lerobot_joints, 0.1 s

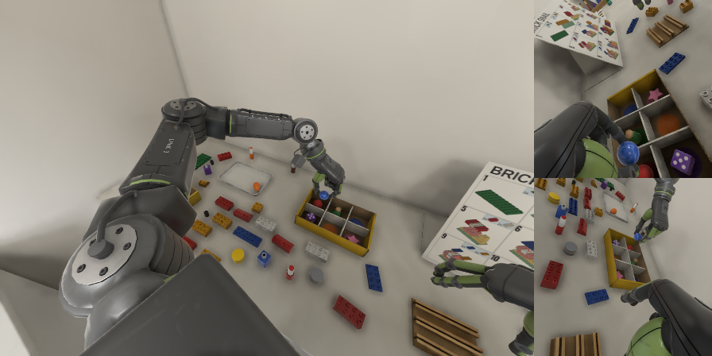R joints 64 63 -54 124 95 -70 -13, 383 -165 150, 0 1 -100, 35 94 1, 96, tips 15 -12 123, 23 101 126, 6 106 125, -10 41 66, -21 39 60. L joints 98 54 -105 97 115 -50 -37, 493 180 100, 0 0 -100, -34 94 0, 14, tips 16 -27 124, 16 -66 125, 7 -45 63, -10 -43 56, -22 -42 51. Torso joints 340. Base. Head 43 43. Camera 83 56 534, 53 49 -69, 68 -74 0
{"right_j1.pos": 64.2, "right_j2.pos": 62.8, "right_j3.pos": -53.8, "right_j4.pos": 123.9, "right_j5.pos": 95.4, "right_j6.pos": -70.1, "right_j7.pos": -12.7, "right_grip.pos": 100, "right_thumb_x.pos": 14.8, "right_thumb_y.pos": -12.2, "right_thumb_z.pos": 123.0, "right_index_x.pos": 23.5, "right_index_y.pos": 101.1, "right_index_z.pos": 125.8, "right_middle_x.pos": 6.4, "right_middle_y.pos": 106.0, "right_middle_z.pos": 125.5, "right_ring_x.pos": -9.8, "right_ring_y.pos": 40.5, "right_ring_z.pos": 65.8, "right_little_x.pos": -21.1, "right_little_y.pos": 38.8, "right_little_z.pos": 59.7, "left_j1.pos": 98.0, "left_j2.pos": 53.5, "left_j3.pos": -105.1, "left_j4.pos": 96.7, "left_j5.pos": 115.4, "left_j6.pos": -49.5, "left_j7.pos": -37.2, "left_grip.pos": 14, "left_thumb_x.pos": 15.8, "left_thumb_y.pos": -26.8, "left_thumb_z.pos": 124.2, "left_index_x.pos": 15.6, "left_index_y.pos": -66.4, "left_index_z.pos": 125.1, "left_middle_x.pos": 6.5, "left_middle_y.pos": -44.6, "left_middle_z.pos": 62.8, "left_ring_x.pos": -10.3, "left_ring_y.pos": -43.3, "left_ring_z.pos": 55.9, "left_little_x.pos": -22.0, "left_little_y.pos": -41.8, "left_little_z.pos": 50.5, "t1.pos": 340.2, "forward.pos": 0.0, "left.pos": 0.0, "turn_left.pos": 0.0, "pan.pos": 42.6, "tilt.pos": 43.2}

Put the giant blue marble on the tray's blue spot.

{"right_j1.pos": 64.2, "right_j2.pos": 62.9, "right_j3.pos": -53.8, "right_j4.pos": 123.9, "right_j5.pos": 95.4, "right_j6.pos": -70.1, "right_j7.pos": -12.7, "right_grip.pos": 100, "right_thumb_x.pos": 14.9, "right_thumb_y.pos": -12.4, "right_thumb_z.pos": 123.2, "right_index_x.pos": 23.8, "right_index_y.pos": 105.6, "right_index_z.pos": 123.9, "right_middle_x.pos": 6.4, "right_middle_y.pos": 106.1, "right_middle_z.pos": 125.5, "right_ring_x.pos": -9.9, "right_ring_y.pos": 40.7, "right_ring_z.pos": 64.9, "right_little_x.pos": -20.8, "right_little_y.pos": 38.7, "right_little_z.pos": 59.7, "left_j1.pos": 95.0, "left_j2.pos": 47.9, "left_j3.pos": -101.4, "left_j4.pos": 90.4, "left_j5.pos": 120.2, "left_j6.pos": -54.4, "left_j7.pos": -48.0, "left_grip.pos": 0, "left_thumb_x.pos": 17.1, "left_thumb_y.pos": -38.6, "left_thumb_z.pos": 121.2, "left_index_x.pos": 17.0, "left_index_y.pos": -55.2, "left_index_z.pos": 122.2, "left_middle_x.pos": 6.5, "left_middle_y.pos": -44.7, "left_middle_z.pos": 62.7, "left_ring_x.pos": -10.6, "left_ring_y.pos": -42.8, "left_ring_z.pos": 55.7, "left_little_x.pos": -21.4, "left_little_y.pos": -41.0, "left_little_z.pos": 50.9, "t1.pos": 340.2, "forward.pos": 0.0, "left.pos": 0.0, "turn_left.pos": 0.0, "pan.pos": 42.5, "tilt.pos": 43.3}
